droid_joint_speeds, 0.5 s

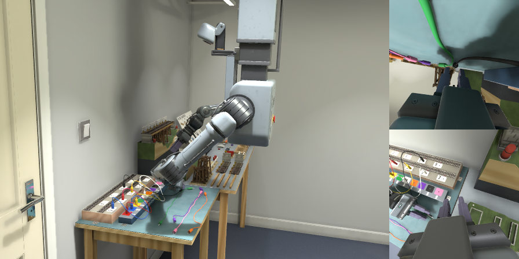R joints 16 82 -33 122 -38 -13 83, 473 -330 196, 55 33 -77, 51 -86 0, 22. L joints 43 10 -81 72 -35 6 -150, 383 -195 30, -12 -84 -53, 99 -14 0, 22. Torso joints 640. Base. Camera -160 1652 735, 24 -95 -20, -97 -25 3

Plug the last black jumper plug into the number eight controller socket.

[0.00, 0.00, 0.00, 0.00, 0.00, 0.00, 0.00, 0.76, -0.01, -0.02, -0.01, -0.04, 0.02, -0.01, -0.01, 1.00, 0.000, 0.000, 0.000, 0.000]
